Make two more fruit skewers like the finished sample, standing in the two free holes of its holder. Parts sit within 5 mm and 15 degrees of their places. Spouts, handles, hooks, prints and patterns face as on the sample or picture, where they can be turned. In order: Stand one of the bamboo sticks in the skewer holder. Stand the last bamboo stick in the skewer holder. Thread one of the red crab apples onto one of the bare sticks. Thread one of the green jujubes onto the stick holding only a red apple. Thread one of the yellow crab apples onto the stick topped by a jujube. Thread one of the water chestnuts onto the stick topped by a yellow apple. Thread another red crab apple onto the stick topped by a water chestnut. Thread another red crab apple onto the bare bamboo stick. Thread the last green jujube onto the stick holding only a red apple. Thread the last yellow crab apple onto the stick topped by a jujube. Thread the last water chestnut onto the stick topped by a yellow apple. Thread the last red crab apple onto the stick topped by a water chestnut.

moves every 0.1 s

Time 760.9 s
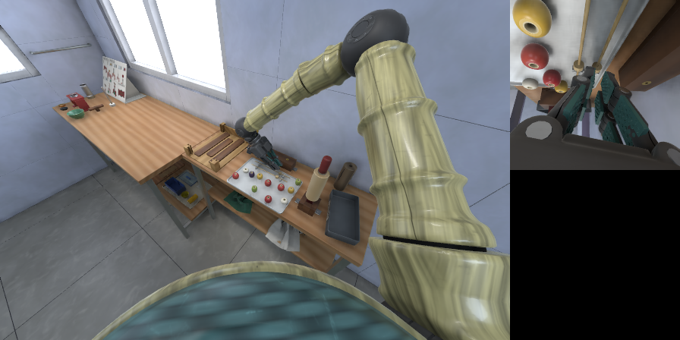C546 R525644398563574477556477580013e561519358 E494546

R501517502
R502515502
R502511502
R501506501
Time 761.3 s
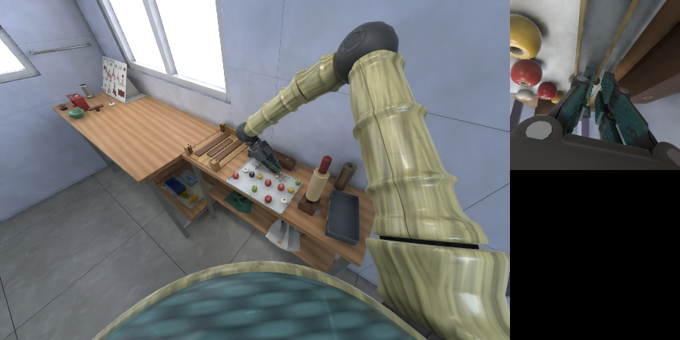C546 R526650399563574477556477580012e560524360 E494546

R500503500
R500501500
hold
R500499500500500500488
hold
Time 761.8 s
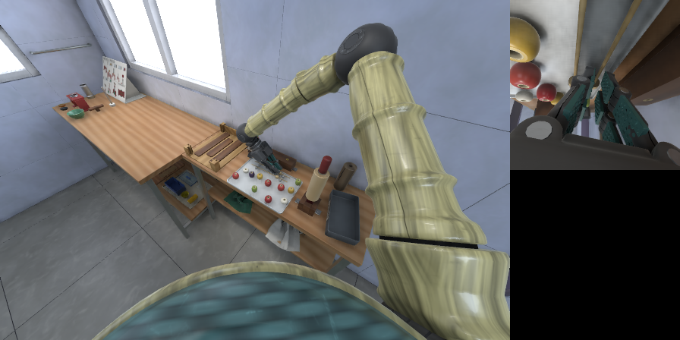C546 R526651399563574477556477580012e560524361 E494546

hold
hold
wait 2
R500498500
R500495500
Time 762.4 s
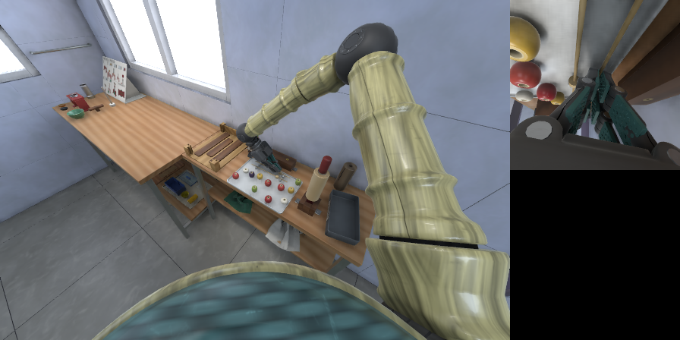C546 R526650399563574477556477580003e560524361 E494546

R499490500
R499485499
R500481499503502500500
R500480499506505501500e506480490
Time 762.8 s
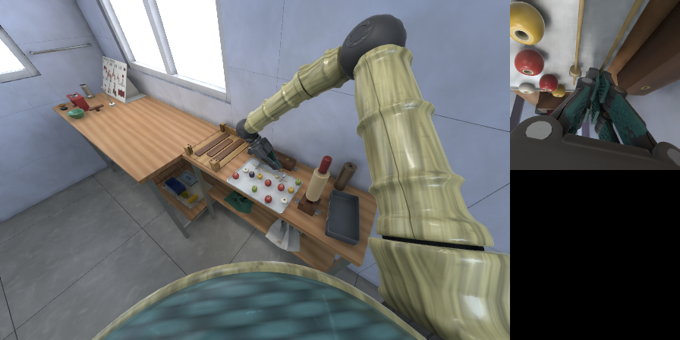C546 R526645399562575478557475578003e562520359 E494546

R498480499510507503500e508477488
R496481499514509504500e510475486
R494481500515510504500e508476485
R492481502515510505500e506477485
